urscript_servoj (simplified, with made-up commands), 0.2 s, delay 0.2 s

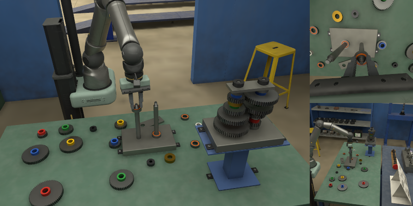R joints 45 24 -30 97 13 62 4, 225 -474 206, 0 -1 -100, -99 -11 0, 24. Torso joints 478. Base. Camera 170 -1362 797, 12 83 -55, 99 -16 -2
servoj([0.7898, 0.4159, -0.5279, 1.6986, 0.2336, 1.0799, 0.0723])
rq_move(198)
set_torso([0.478])
set_base([0.000, 0.000, 0.0000])

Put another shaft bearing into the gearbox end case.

servoj([0.7982, 0.4473, -0.5180, 1.7194, 0.2494, 1.0428, 0.0602])
set_torso([0.476])
